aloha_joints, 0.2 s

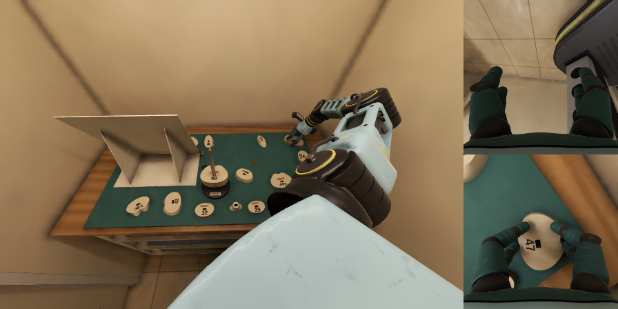R joints 31 91 -82 49 154 -48 12, 291 -727 886, 34 4 -94, 13 -99 0, 30, tips 19 -24 130, 19 22 130, -19 44 131, -19 -44 131. L joints -7 20 -83 23 -84 21 -61, -79 289 505, -42 -12 -90, 62 -76 -19, 112, tips 19 66 131, 19 -66 131, -19 -66 131, -19 66 131. Torso joints 783. Base. Head -46 50. Camera 104 -56 1479, 44 -46 -77, -72 -70 0
[-0.124, 0.347, -1.451, 0.398, -1.462, 0.364, -1.061, 1.00, 0.019, 0.066, 0.131, 0.019, -0.066, 0.131, -0.019, -0.066, 0.131, -0.019, 0.066, 0.131, 0.546, 1.587, -1.437, 0.853, 2.686, -0.830, 0.215, 0.27, 0.019, -0.024, 0.130, 0.019, 0.022, 0.130, -0.019, 0.044, 0.131, -0.019, -0.044, 0.131, 0.783, 0.000, 0.000, 0.000, -0.797, 0.880]

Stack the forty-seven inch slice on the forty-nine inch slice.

[-0.124, 0.350, -1.455, 0.404, -1.465, 0.362, -1.053, 1.00, 0.019, 0.066, 0.131, 0.019, -0.066, 0.131, -0.019, -0.066, 0.131, -0.019, 0.066, 0.131, 0.525, 1.629, -1.452, 0.924, 2.705, -0.744, 0.363, 0.26, 0.019, -0.024, 0.130, 0.019, 0.022, 0.129, -0.019, 0.035, 0.131, -0.019, -0.035, 0.131, 0.783, 0.000, 0.000, 0.000, -0.797, 0.880]
